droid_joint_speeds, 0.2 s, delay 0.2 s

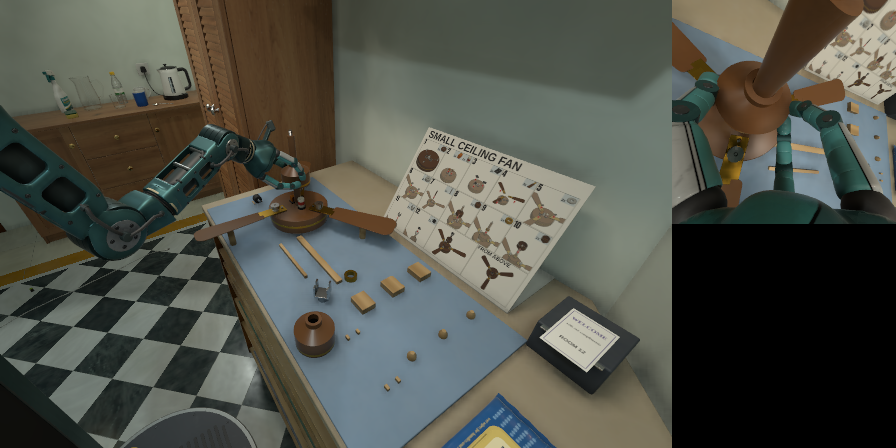R joints -27 14 96 10 -52 106, 598 207 169, 74 -16 -65, -17 -98 4, 56, tips 0 -84 151, 11 6 155, -11 6 155. Torso joints 804. Base. Camera 277 -506 566, 43 69 -58, 84 -54 -2

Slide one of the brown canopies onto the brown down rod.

[0.00, -0.01, -0.39, 0.10, 0.39, -0.13, 0.72, 0.000, 0.000, 0.000, 0.000, 0.000, 0.000, 0.000, 0.000, 0.000, 0.000, 0.000, 0.000, 0.00]
